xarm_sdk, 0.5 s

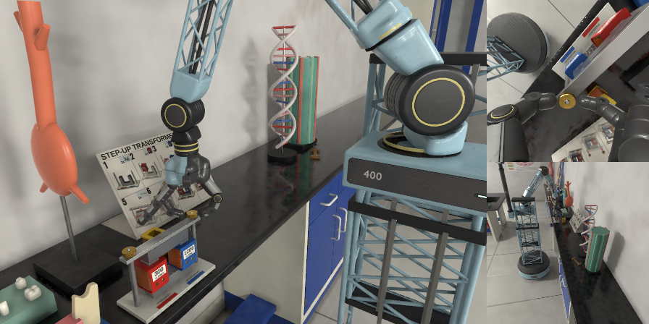R 275 -479 160, 0 0 -100, 63 -77 0, 36, tips 0 -31 158, 30 122 159, 0 29 160, -30 117 163. Base. Camera 839 98 594, -76 -55 -34, -58 82 -2
arm.set_servo_cartesian([275.1, -479.1, 160.2, 179.9, 0.0, 39.3])
arm.set_gripper_position(201)
arm.move_thumb(0.0, -30.7, 157.8)
arm.move_index(30.3, 122.3, 159.2)
arm.move_middle(0.0, 28.6, 159.9)
arm.move_ring(-30.3, 117.3, 163.5)
base.move(0.0, 0.0, 0.0)

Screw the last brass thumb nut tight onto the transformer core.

arm.set_servo_cartesian([275.0, -479.0, 160.1, 179.9, 0.0, 36.2])
arm.set_gripper_position(123)
arm.move_thumb(0.0, -26.5, 157.9)
arm.move_index(30.3, 125.2, 156.4)
arm.move_middle(0.0, 19.4, 159.9)
arm.move_ring(-30.3, 124.7, 156.6)
